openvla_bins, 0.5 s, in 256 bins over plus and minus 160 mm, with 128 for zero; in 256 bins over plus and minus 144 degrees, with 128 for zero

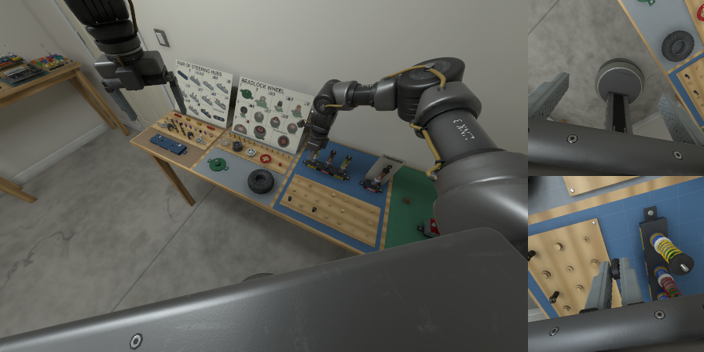R 212 -90 789, 0 58 82, 48 -71 51, 11. L -264 -160 437, 0 58 81, 98 -16 11, 110. Base. Camera 723, 0 -58 -81

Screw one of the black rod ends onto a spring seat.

161 76 125 128 128 128 15 128 128 128 128 128 128 255 128 128 128
